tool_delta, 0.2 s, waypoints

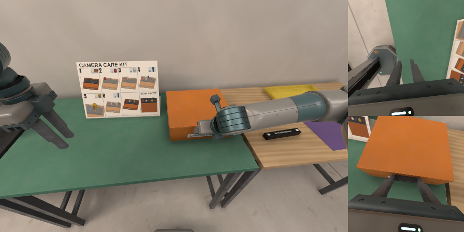R 142 479 407, -6 82 56, 100 0 10, 80. L -340 354 263, 8 100 1, -11 0 99, 30. Base. Head 0 44. Camera 562, 0 69 72, 100 0 0

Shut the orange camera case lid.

R499500504500499499520 L500501500500500500500 B500500500 E499499
